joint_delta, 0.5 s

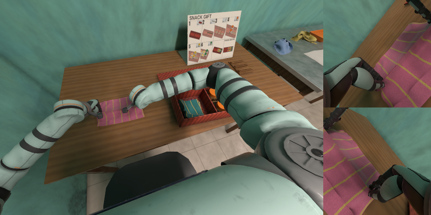R joints 77 34 -84 106 60 -91 118, 481 -8 32, 0 0 -100, 99 12 0, 0, tips 12 25 104, 20 36 103, 3 39 105. L joints 33 47 -35 118 54 -93 76, 481 188 34, 0 0 -100, -99 12 0, 0, tips 11 -31 105, 15 -42 105, 3 -41 105. Torso joints 234. Base. Head -17 52. Camera 134 -21 543, 48 -18 -86, -29 -96 4

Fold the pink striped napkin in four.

R545522516536566468513500t502516495i497495497m501495498 L532519524538577428537500t503483494i501512496m501505497 B500500500
